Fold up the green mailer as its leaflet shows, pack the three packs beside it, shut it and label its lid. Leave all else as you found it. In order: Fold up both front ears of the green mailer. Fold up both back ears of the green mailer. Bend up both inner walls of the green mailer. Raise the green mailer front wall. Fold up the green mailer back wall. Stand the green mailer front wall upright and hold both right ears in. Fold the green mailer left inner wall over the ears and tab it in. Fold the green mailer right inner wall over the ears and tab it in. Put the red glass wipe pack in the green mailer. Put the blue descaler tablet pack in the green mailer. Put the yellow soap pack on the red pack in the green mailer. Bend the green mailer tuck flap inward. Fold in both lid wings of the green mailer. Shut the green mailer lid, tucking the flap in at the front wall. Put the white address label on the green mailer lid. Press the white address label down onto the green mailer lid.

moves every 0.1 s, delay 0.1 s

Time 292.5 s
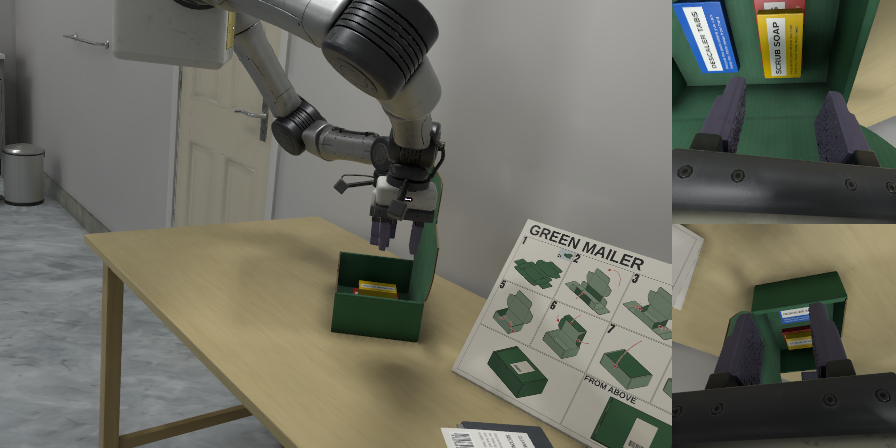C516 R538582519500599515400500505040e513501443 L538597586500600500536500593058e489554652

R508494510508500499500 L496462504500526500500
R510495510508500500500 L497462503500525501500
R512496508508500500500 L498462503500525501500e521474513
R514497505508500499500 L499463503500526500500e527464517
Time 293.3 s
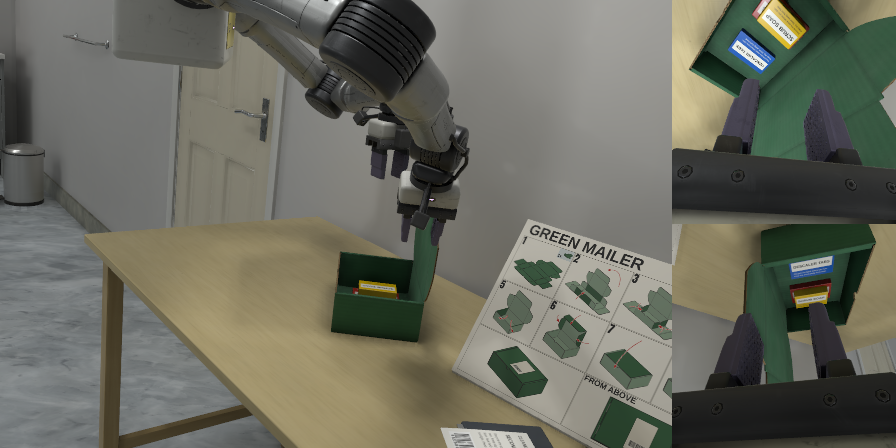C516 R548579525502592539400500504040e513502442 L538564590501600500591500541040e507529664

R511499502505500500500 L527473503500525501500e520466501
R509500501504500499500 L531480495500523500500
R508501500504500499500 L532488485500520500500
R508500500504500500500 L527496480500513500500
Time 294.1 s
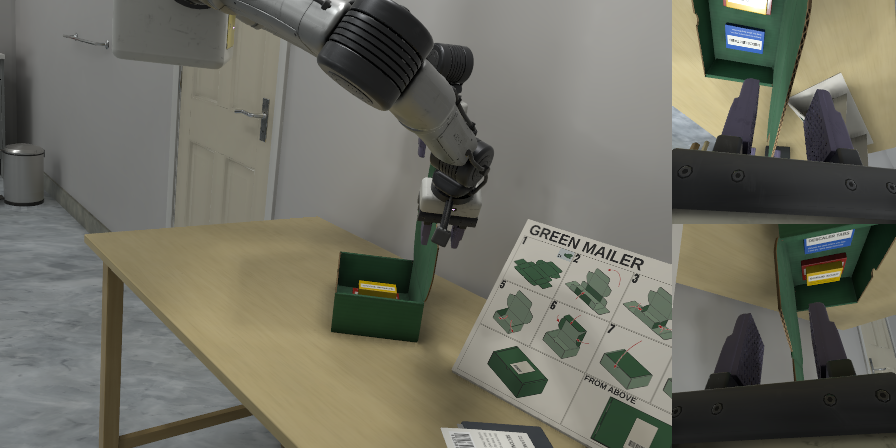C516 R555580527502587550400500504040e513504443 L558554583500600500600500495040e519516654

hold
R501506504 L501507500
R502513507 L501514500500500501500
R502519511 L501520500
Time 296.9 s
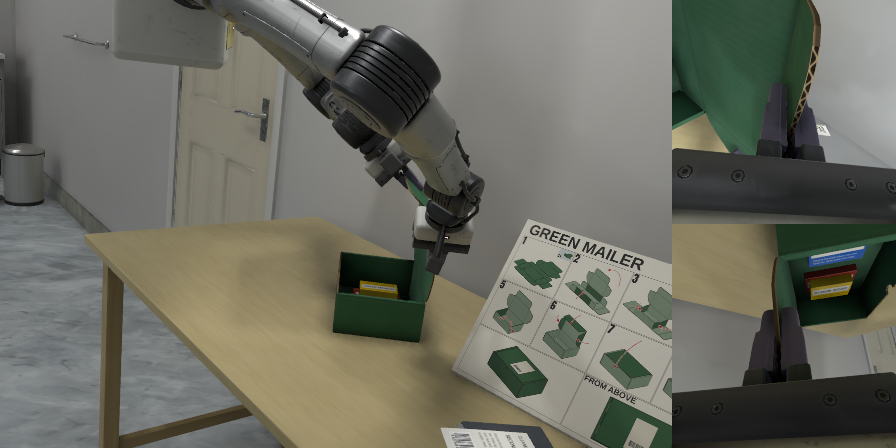C516 R556594535503587550400500505003e517512452 L553572583583556496556417498003e501537665

L498506501499500475500e487515497
L499507500499500476500e488516495
L499507500499500476500e490515492
L500507500499499476500e492514490
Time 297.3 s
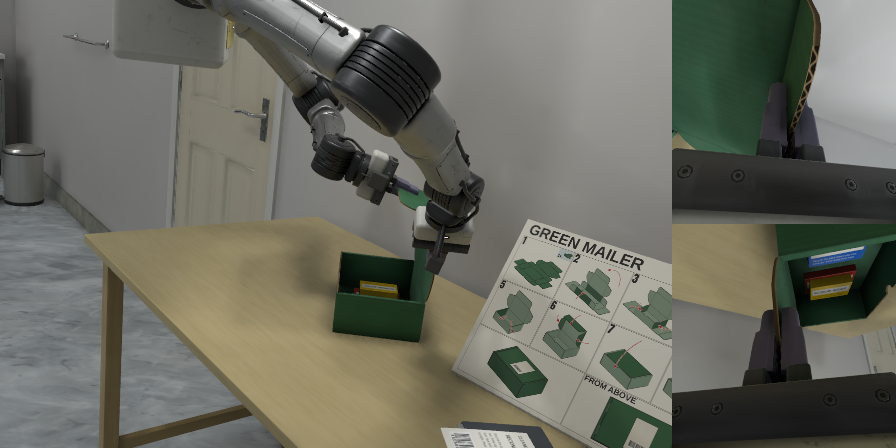C516 R556594535502587550400500505003e518512452 L552574583598521495521402499003e495544663

L500507500499499476500e493513487
L501507500498499475500e495513484
L501506500498499476500e497512482
L501505500499500481500
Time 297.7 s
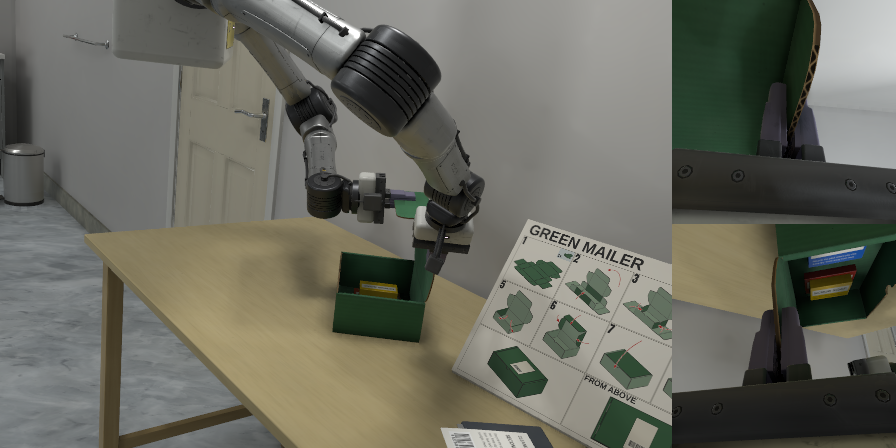C516 R556594535502587550400500505003e517512452 L552577583598483495483402501003e493549657

L501503500499500488538
L501501500500499500500
L500498501501499511500
L497496501501500517500
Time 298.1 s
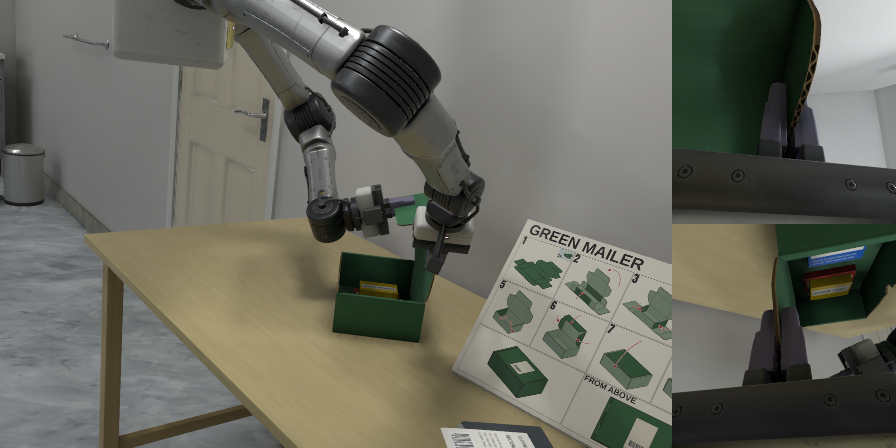C516 R556594535502587550400500505003e517512452 L552578583596473495473404501011e493550656

L494496501501500520500
L489495501502500520500e500491516
L484493501502500520500e501491514
L482490501501500520500e500492513
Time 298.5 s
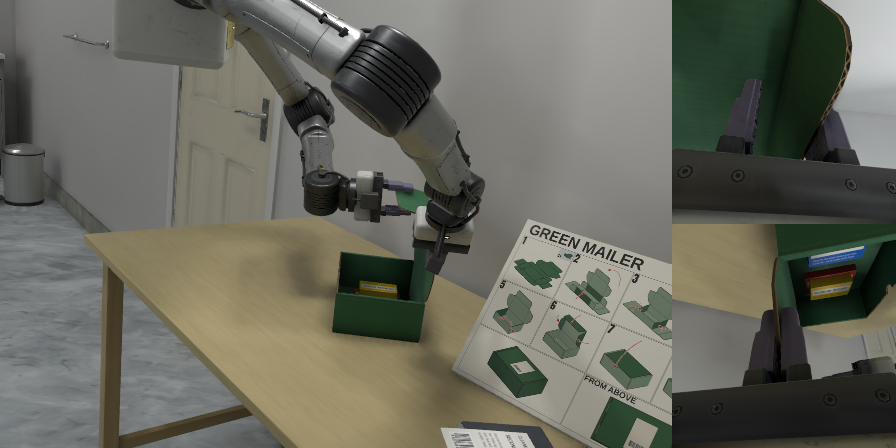C516 R556594535502587550400500505002e517512452 L548576583600503495503400500041e492546663

L482488501501500519500e500493511
L484485502501500519500e503492509
L487484504501500520500
L493491518498503521500
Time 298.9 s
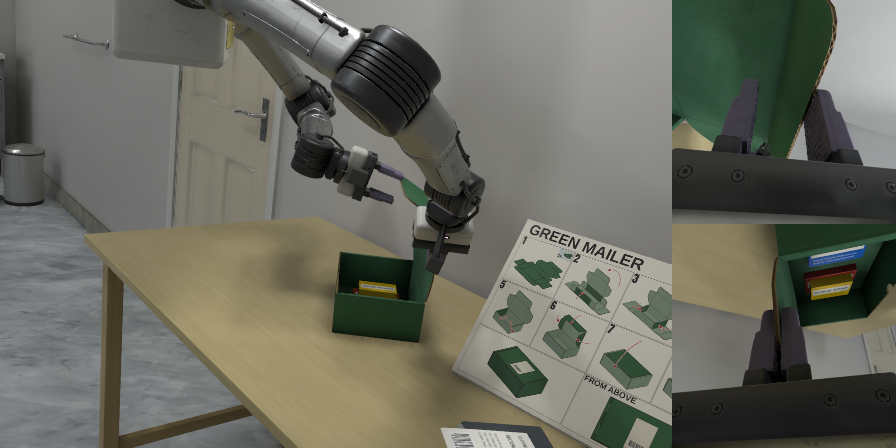C516 R556594535502587550400499505002e517512452 L541570584594532495532405499041e493543668

L497498532494505523500
L499501541493506524500
L499501541493506524500e487458549
L499502539492506524500e486455544
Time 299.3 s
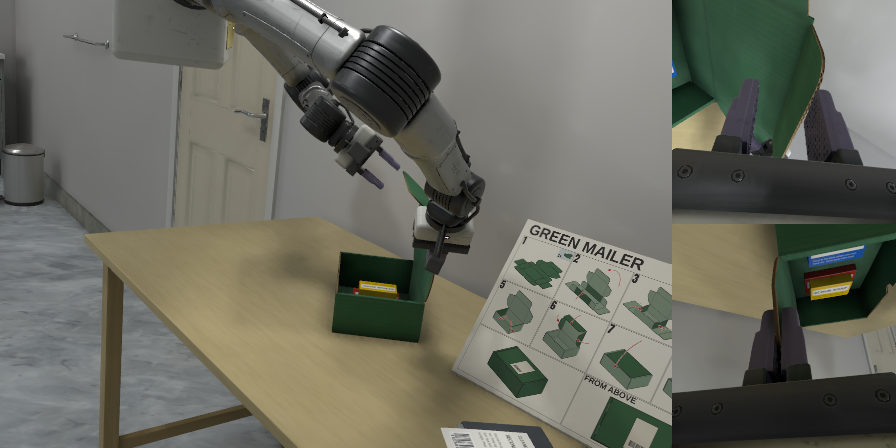C516 R556594535502587550400499505002e518512452 L539569598577562484563422502041e488528687

L501502538492506524500
L507504535492506525500
L514507530492506525500
L520508524493506523500
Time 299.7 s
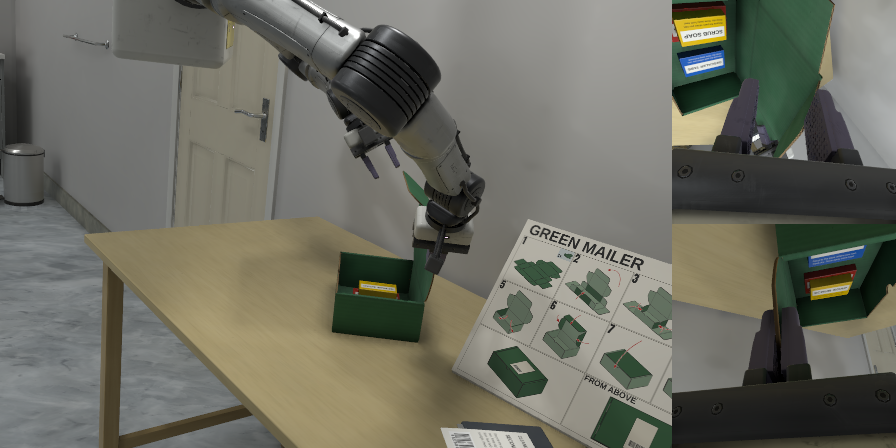C516 R556594535502587550400499505002e517512452 L540570614548582469587450503041e484510700

L523509520493505522500
L528512512493505522500e518497489
L532516503493506523500e526513476
L528516495493506521500e528515472
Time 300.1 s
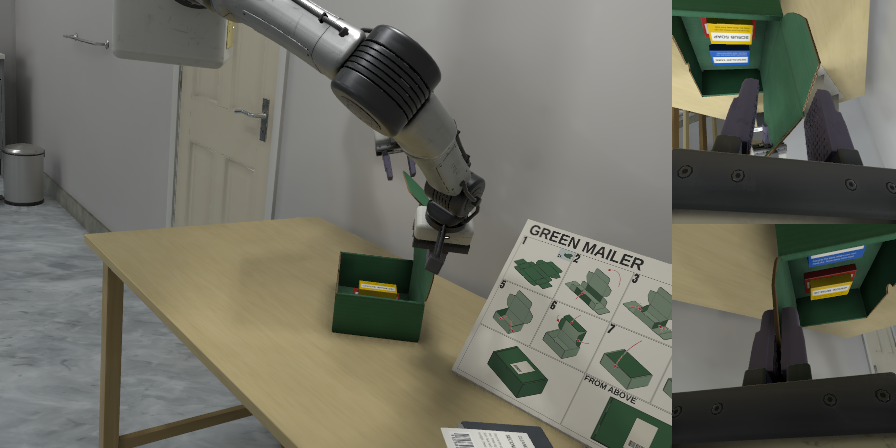C516 R556594535502587550400499505002e518512452 L552575622517589457598481500041e492508695

L523512492494504515500
L513508495497502508500
L504503497
L500501500500500501500
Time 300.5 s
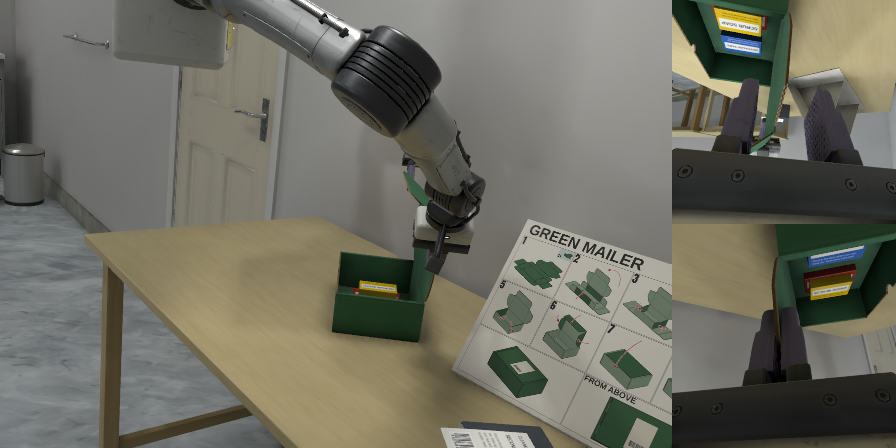C516 R556594535502587550400499505002e518512452 L560579619498586450600500495041e499512688

hold
hold
L500506496
L501513492501500501500
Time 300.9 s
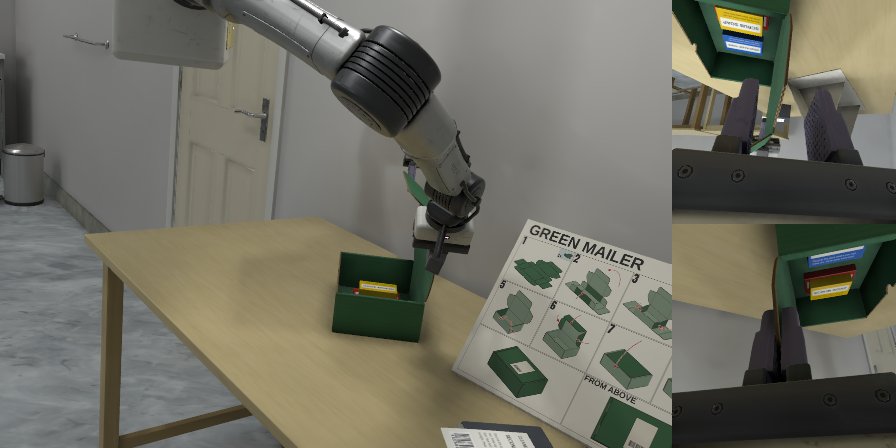C516 R556594535502587550400499505002e518512452 L561580619497586450600501495041e500513687

L501519489
L501521488500500501481
L500521488
L500518489
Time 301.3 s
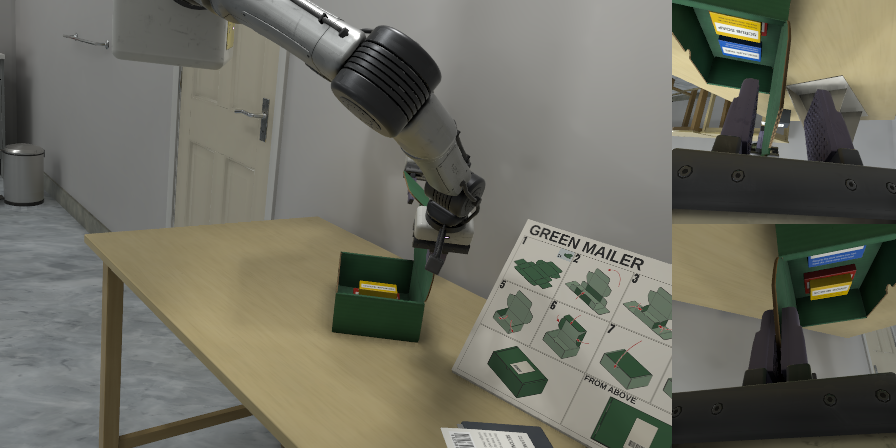C516 R556594535502587550400499505002e518512452 L561588614495586450600503495041e502518681

L500513492
L499509495500500500462
L499505498
hold
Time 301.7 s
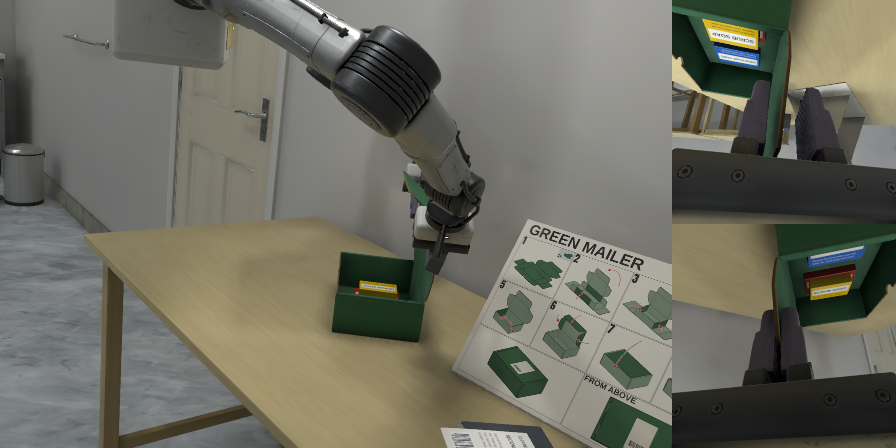C516 R556594535502587550400499505002e518512452 L561593611495587450600503495016e503521679

hold
hold
hold
R500500500500501499500 L500500500500499501500
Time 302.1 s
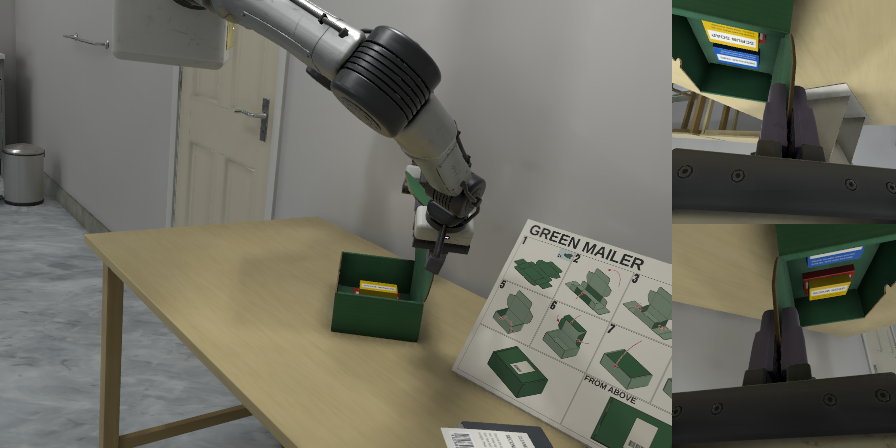C516 R556594535501587550400499505002e518512452 L561594611496587450600502495003e503521679

R500500500500505500500 L498499500500494501500e499496503
R499500500500511501500 L496499500500489500500
R496500501500517500500 L494500500500484499500
R493500501500521499500 L492500499500479499500
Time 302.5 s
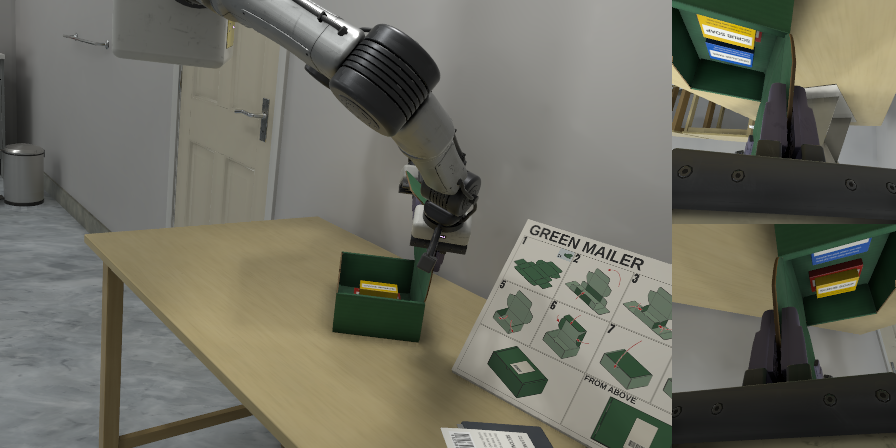C516 R556593535509587549402498521002e516512451 L559594611504587450599502511003e501519682

R491500502500522499500 L491500498500478499500
R492500503500522500500 L492500498500478500500
R493500504500523500500 L492500498500477500500
R493500505500523499500 L493500497500477499500
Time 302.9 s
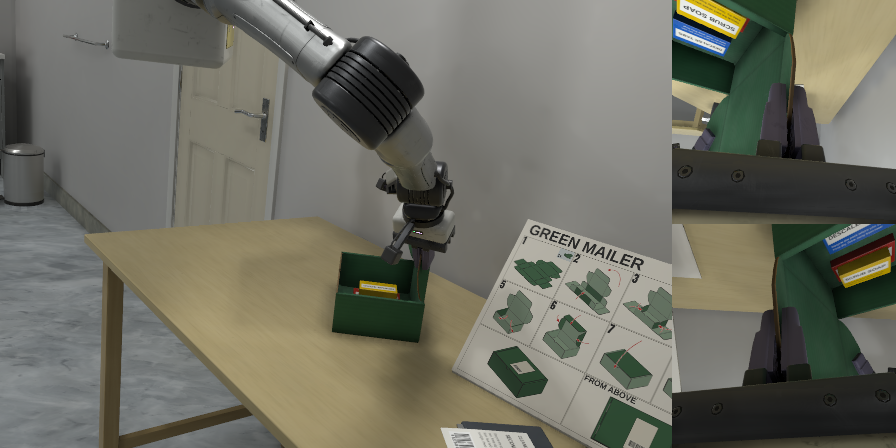C516 R552593536525587543414500551002e511518448 L556593610521587455590500543003e496519686

R494501505500523499500 L493501496500477499500
R495501505501523499500 L493501496500478500500
R495500506501522499500 L494500495500478500500
R495500506500522499500 L494501495500477499500
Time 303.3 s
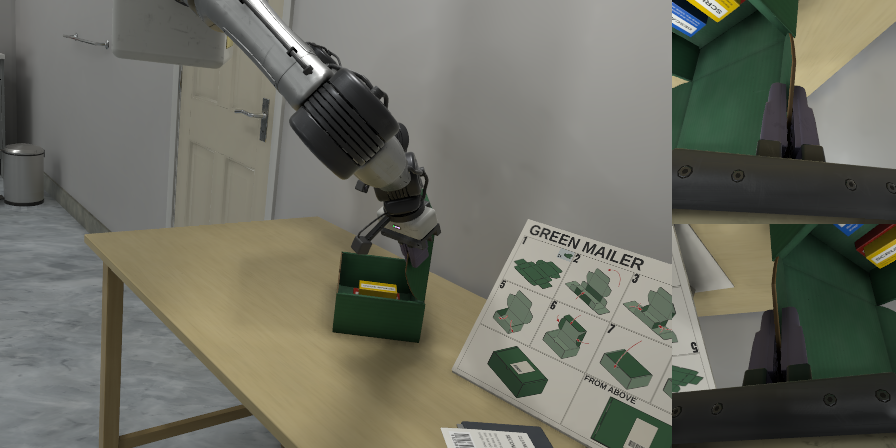C516 R549593538540586531437501577003e506528450 L553593608537586464571499570003e491525687

R495501507501522499500e496519512 L495501494500477499500e492518494
R496501507501522499500e498518514 L495501494500478500500
R497501507501522499500e498519516 L496501494499478500500
R497501507501522498500 L496501494499478499500
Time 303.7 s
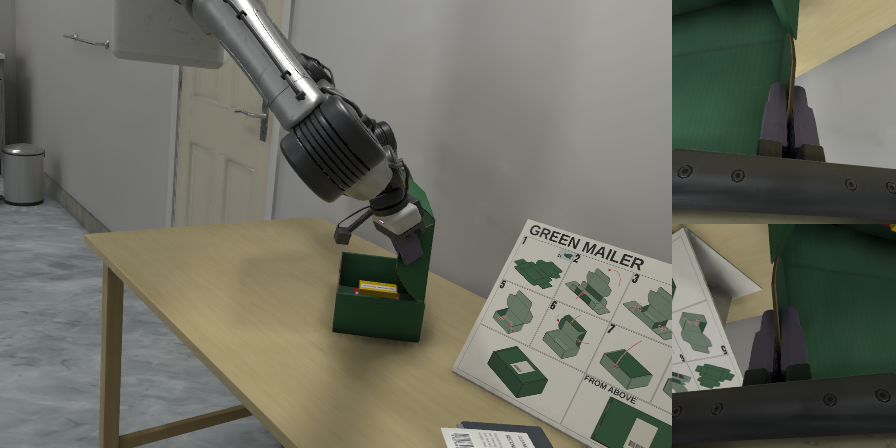C516 R547594541549585517466501594003e504536456 L550594605548585478543499590003e488534683

R495502507501521495500 L494502494499479496500
R493504507501520492500 L492504494498480492500
R491505507501519489500 L490505495497481490500
R491506507502518488500 L490506495496483489500
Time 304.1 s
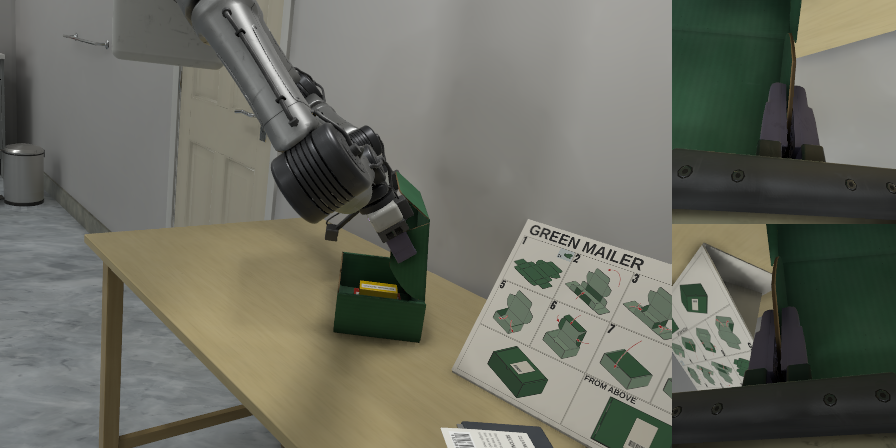C516 R544595544561579501497501600003e500546464 L547595603561579493513499599003e482544677

R491507506502514486500e487518516 L490507496496487487500
R490509504501509484500e486516512 L489509497496490484500
R488512502500504481500e484514508 L489511500497496481500
R487514500498500479500e484513506 L488513501499500479500
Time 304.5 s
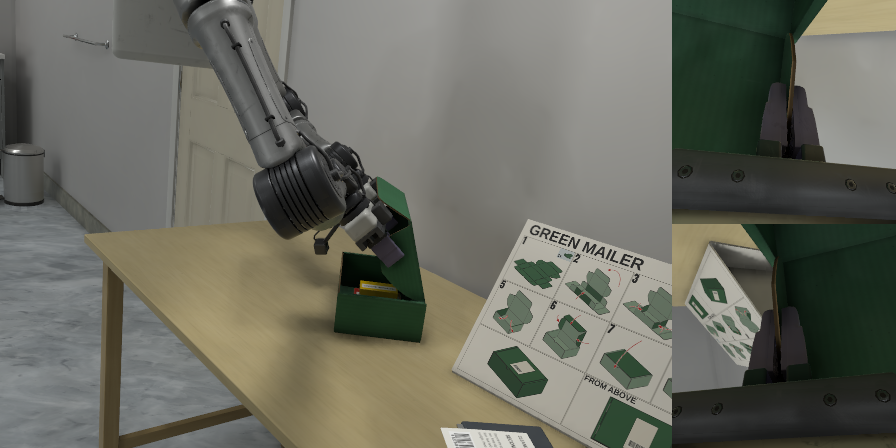C516 R540599546579561492512497599003e494554470 L543599601579561499498503600003e471553674

R488515500497498479500e485512506 L488515502500502479500e477512498
R489515500497498479500e486512508 L489515502500502479500e480511496
R491513500498499483500e490509509 L492512501500501483500
R494510500499499488500 L495509501500501488519
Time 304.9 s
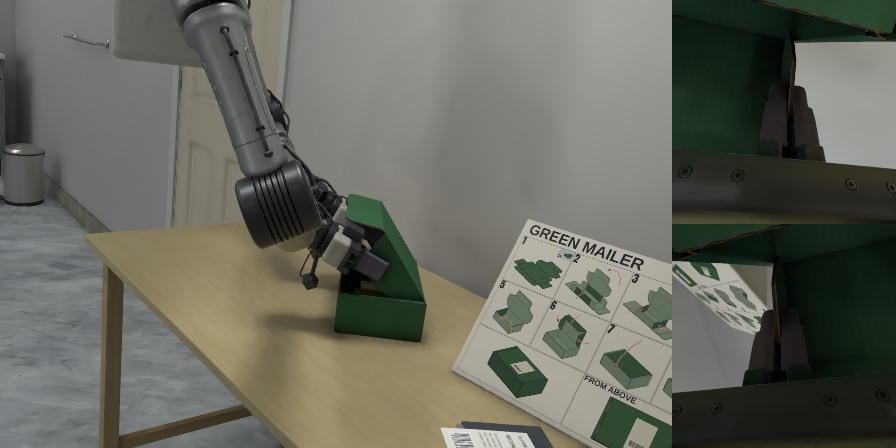C516 R535605546594535493508497600003e488559473 L538605602594534497502503600003e462558672

R498505500499500494500 L498505500
R499502500500500498500 L500501500500500499500
hold
hold
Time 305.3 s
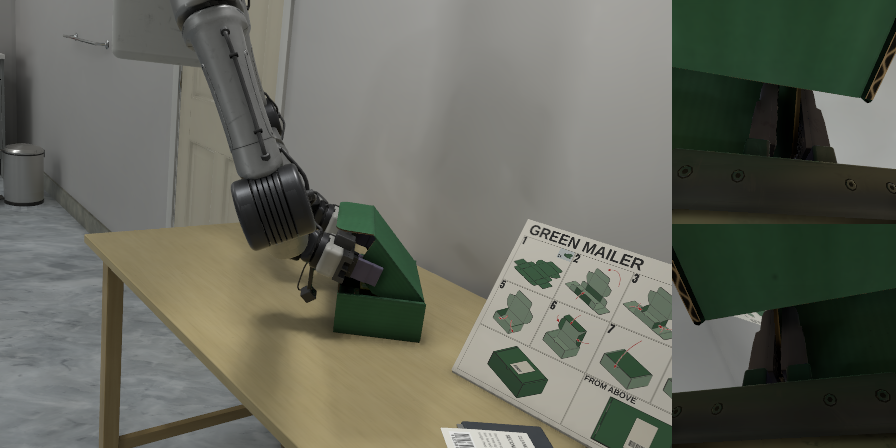C516 R535606546595529493508498600002e487559474 L538606602596529497503502600022e461558671

hold
R500500500 L497500500
L486496501
L473492502
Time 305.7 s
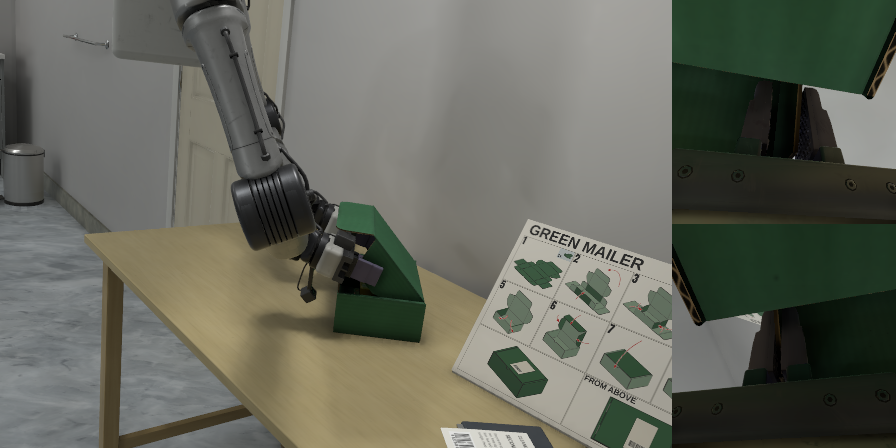C516 R535606546595529494507498600002e487559474 L535605602596529497503502600022e460558672

L468491502
L469491504501501500500
L478492517506508505500e494480530
L488493531510516511500e505463546
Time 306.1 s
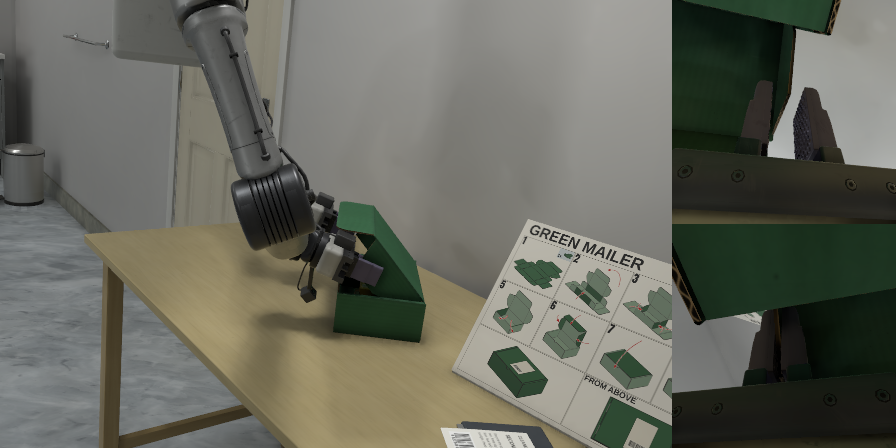C516 R534606545595529493507498600002e487559474 L522602605594533493508499600022e453555679

L495492537513520514500e508454549
L496491533513520515500e510452543
L500486522513520514500e516454533
L506481511513520514538
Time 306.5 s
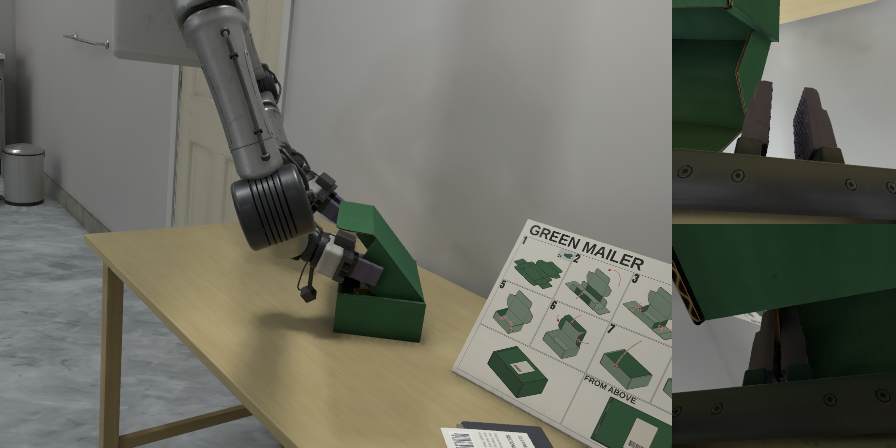C516 R535606546595529493508497600002e487560474 L520598618582553477534487593022e456539695

L511476501513520514500
L513473494513520514500
L512473490513520514500
L511475488513520515500
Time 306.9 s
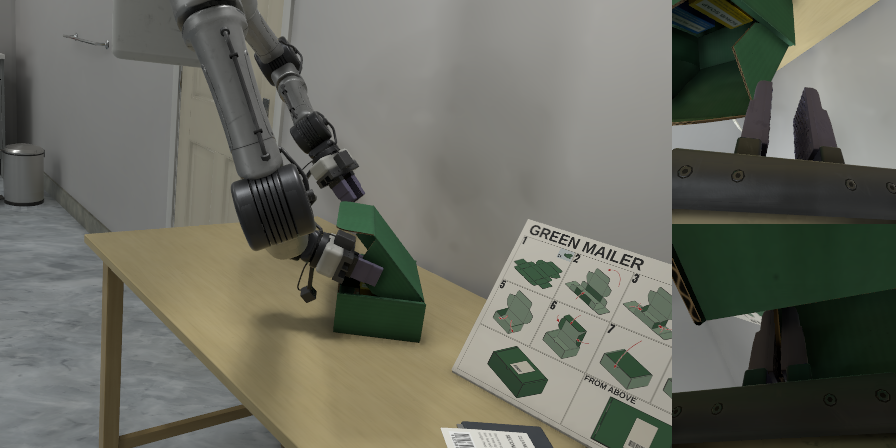C516 R535606546595529494507498600002e487560474 L524587618560573468564481574024e468522702

L509481482514520515500e551467486
L506488476514520515500e554474476
L503494470514520515500e554479469
L500497467513520514500e553482460
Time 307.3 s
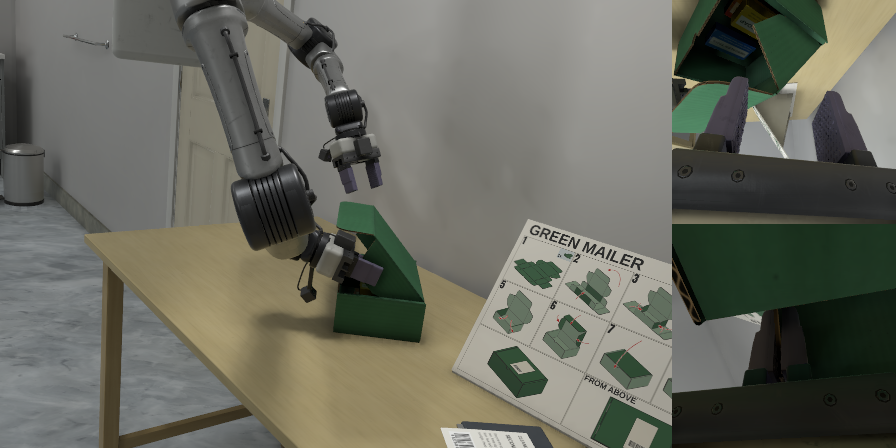C516 R535606546595529493508498600002e487560474 L528580608528592471589487544060e495506694

L499498465513520514500e551483454
L499498466514520515500e547486448
L499498464514520515500
L499499460512519514500
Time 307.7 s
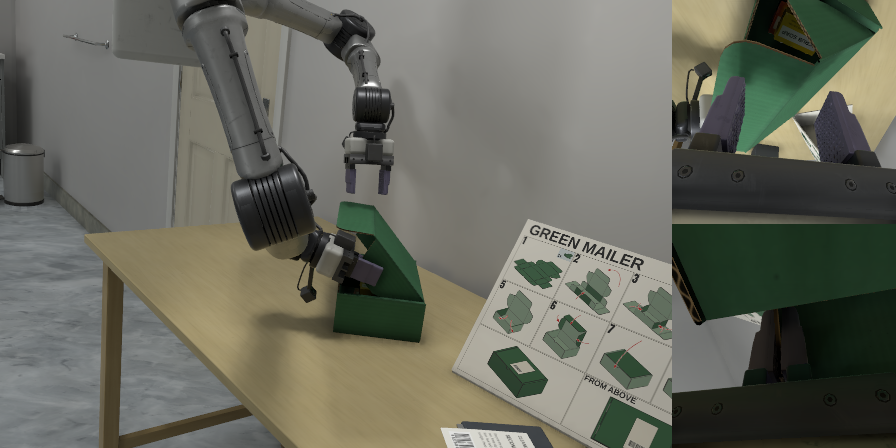C516 R535606546595529493508498600002e487559474 L528579592500599487599502514060e516500672

L498503455510515511500
L496505453508511508500
L495506459505507505500
L497504471502504503500
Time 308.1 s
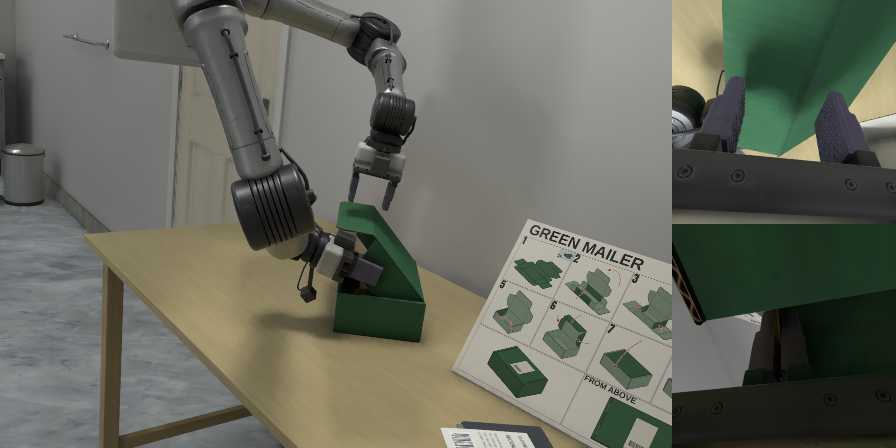C516 R535606546595529494507498600002e487559474 L527581573485599500599515496060e526503648

L499503486e504500483
L500501496e502498494
hold
hold
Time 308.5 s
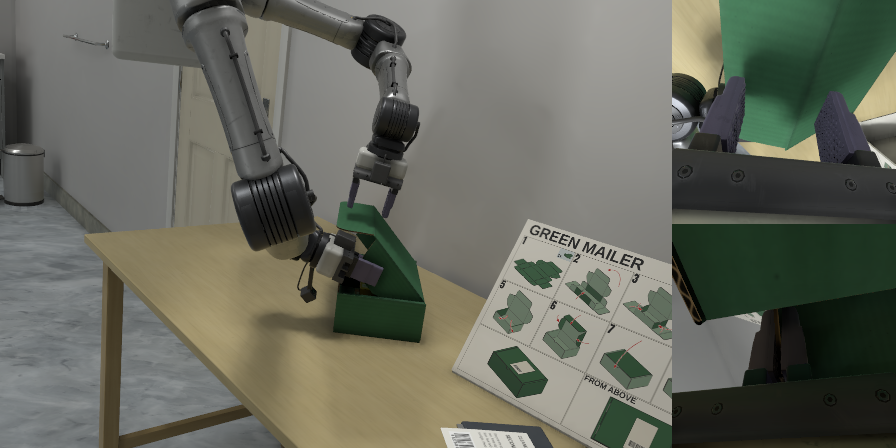C516 R535606546595529493508498600002e487560474 L527581569484599501599516495060e527503643

L501508500500499504500
R500500500500500500517 L501515500501499507500
L500514500501499505500
L499508500
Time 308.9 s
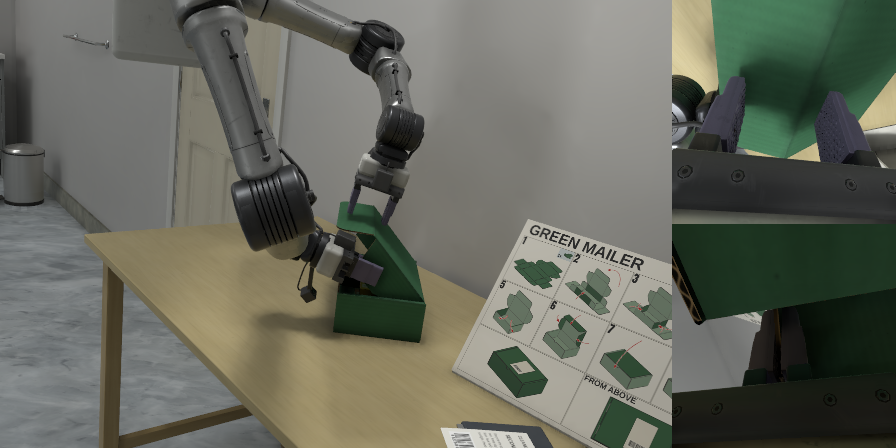C516 R535606546595529493508498600002e487560474 L527586569477597501597523496060e526507642

L499504500
R499500500
R492498501
R483494501
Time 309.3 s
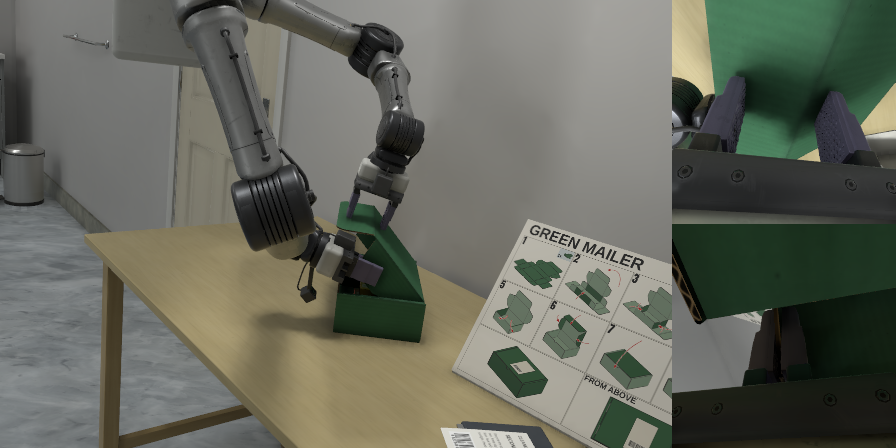C516 R534606546595530493508498600002e487560474 L527587569477597501597523496060e526507642

R474492502499498500500
R470491501496497500500
R477494499488496501500e498499497
R487498498480494501481e505497499
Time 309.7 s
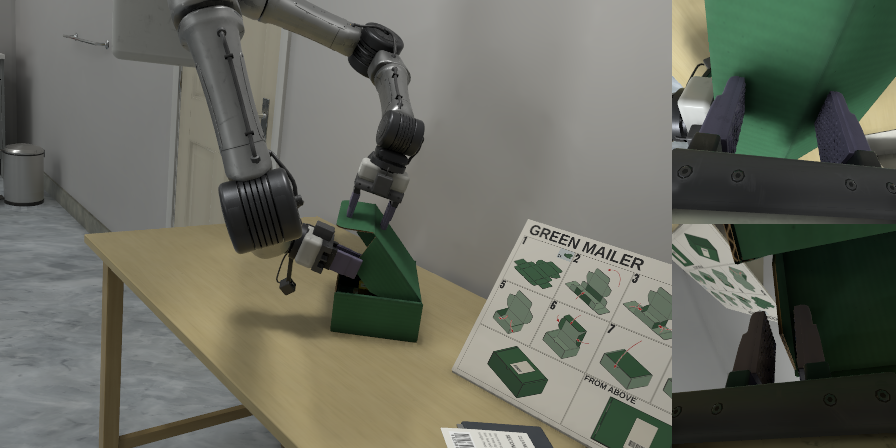C516 R522602546595530495503507600019e483560471 L527587569477597501597523496060e526507642

R494501497476492501500e507496499
R495502496475492502500e507496498
R496502496476492502500e507496499
R497503496476492502500e508496499
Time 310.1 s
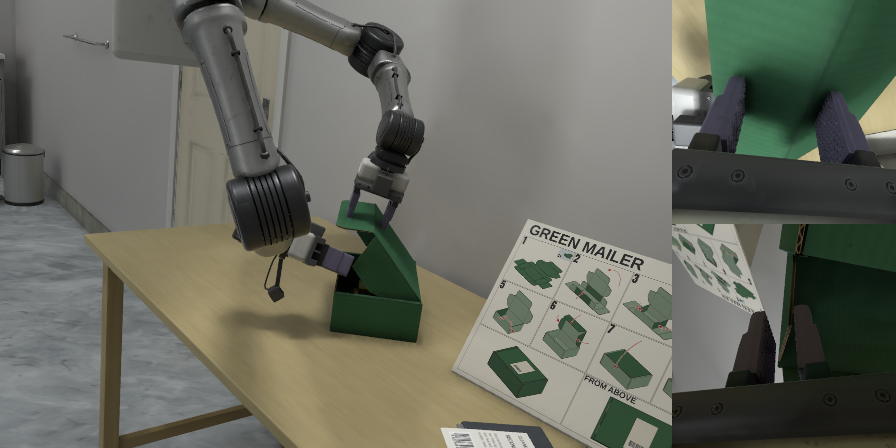C516 R520603544595529496491542590013e486559471 L527587569477597501597523496060e526507642

R497503495476493502500e508496499
R497503495476493502500e508496500
R497502496476492502500
R497503496476492502500
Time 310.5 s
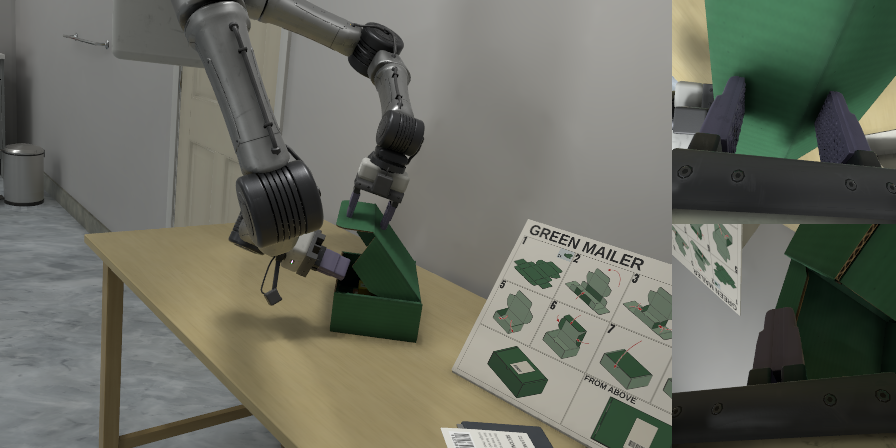C516 R519604542595530496480572567000e490557471 L527587569477597501597523496060e526507642

R498504496476492502500
R499505496476492502500e509496503
R500506497476492502500e511496505
R502508498476492502500e510497506
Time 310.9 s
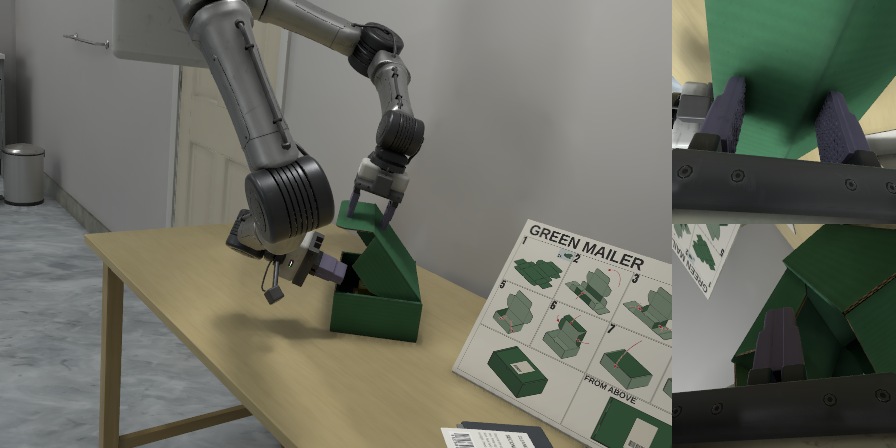C516 R518606540595530497472590533000e493555472 L527587569477597501597523496060e526507642

R505512498476492502500e509498508
R508515499477493502500e508499509
R505513500486496501500e504501508
R501510500
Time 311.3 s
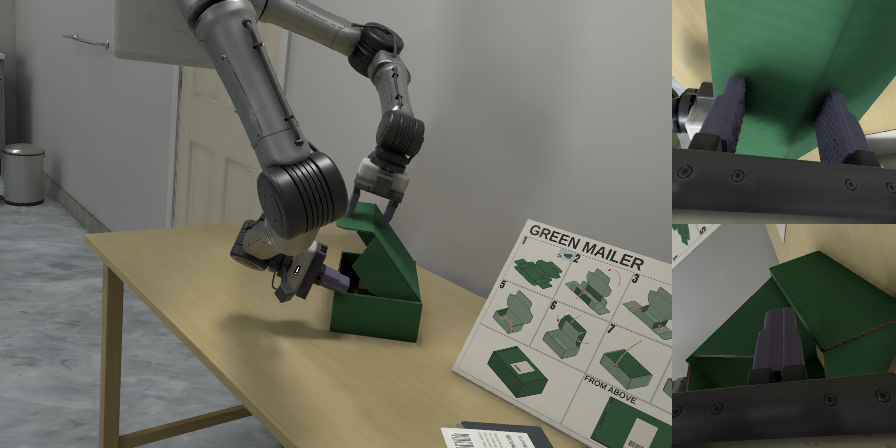C516 R521612540595531496469595501000e496555475 L527587569477597501597523496060e526507642

R498509500
R498509500
R498510500
R498511500
